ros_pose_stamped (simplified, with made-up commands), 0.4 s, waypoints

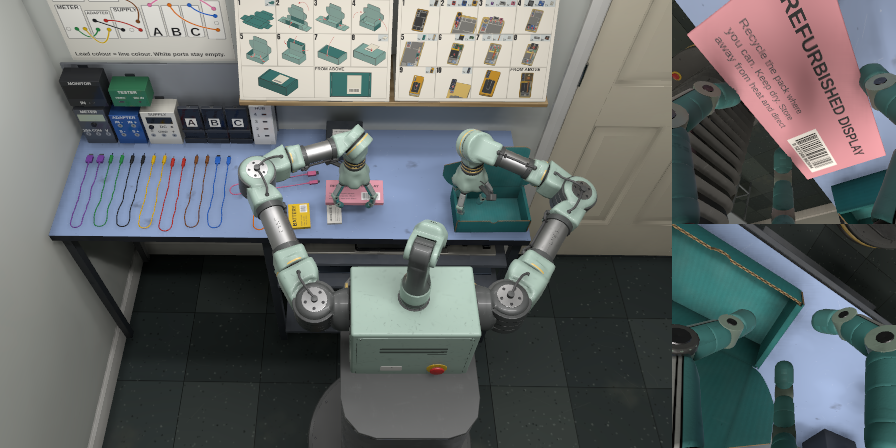R 467 -201 946, 0 -7 -100, -2 100 -7, 52, tips 0 -34 147, 29 17 147, -29 17 147. L 504 121 918, 0 0 -100, 100 0 0, 92, tips 0 69 145, 37 -25 146, -41 -25 147. Base. Camera -639 149 2421, 57 1 -82, 1 -100 -1
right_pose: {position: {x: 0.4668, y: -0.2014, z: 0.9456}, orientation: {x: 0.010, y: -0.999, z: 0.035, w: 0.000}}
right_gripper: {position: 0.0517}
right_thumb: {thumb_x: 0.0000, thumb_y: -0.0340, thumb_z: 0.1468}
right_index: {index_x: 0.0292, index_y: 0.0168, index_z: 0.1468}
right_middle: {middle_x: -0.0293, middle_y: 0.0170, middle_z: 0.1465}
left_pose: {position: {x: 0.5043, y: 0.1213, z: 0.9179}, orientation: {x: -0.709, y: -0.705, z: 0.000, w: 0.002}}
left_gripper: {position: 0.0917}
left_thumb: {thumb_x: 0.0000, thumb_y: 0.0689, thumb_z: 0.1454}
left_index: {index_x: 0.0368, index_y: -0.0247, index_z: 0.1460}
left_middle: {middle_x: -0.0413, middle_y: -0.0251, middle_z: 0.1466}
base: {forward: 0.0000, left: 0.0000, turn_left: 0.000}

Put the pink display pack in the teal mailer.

right_pose: {position: {x: 0.4665, y: -0.2019, z: 0.9456}, orientation: {x: 0.010, y: -0.999, z: 0.035, w: 0.000}}
right_gripper: {position: 0.0520}
right_thumb: {thumb_x: 0.0000, thumb_y: -0.0339, thumb_z: 0.1468}
right_index: {index_x: 0.0291, index_y: 0.0166, index_z: 0.1468}
right_middle: {middle_x: -0.0300, middle_y: 0.0176, middle_z: 0.1472}
left_pose: {position: {x: 0.5040, y: 0.1208, z: 0.9183}, orientation: {x: -0.709, y: -0.706, z: 0.000, w: 0.001}}
left_gripper: {position: 0.0761}
left_thumb: {thumb_x: 0.0000, thumb_y: 0.0439, thumb_z: 0.1464}
left_index: {index_x: 0.0350, index_y: -0.0074, index_z: 0.1435}
left_middle: {middle_x: -0.0419, middle_y: -0.0104, middle_z: 0.1451}
base: {forward: -0.0116, left: -0.1162, turn_left: 0.000}
